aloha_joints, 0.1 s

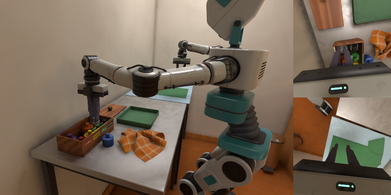R joints 102 45 -89 96 -80 99 -71, 476 -226 158, 0 0 -100, 84 54 0, 35. L joints 74 67 -65 70 -99 97 -66, 483 535 59, 0 0 -100, -92 -40 0, 14. Torso joints 291. Base. Camera -146 898 396, 62 -72 -31, -75 -66 4
[1.288, 1.170, -1.139, 1.221, -1.735, 1.694, -1.144, 0.11, 1.786, 0.782, -1.547, 1.671, -1.399, 1.733, -1.239, 0.28, 0.291, 0.000, 0.000, 0.000]

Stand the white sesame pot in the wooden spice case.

[1.282, 1.170, -1.140, 1.219, -1.735, 1.687, -1.144, 0.23, 1.786, 0.781, -1.547, 1.670, -1.399, 1.733, -1.239, 0.28, 0.291, 0.000, 0.000, 0.000]
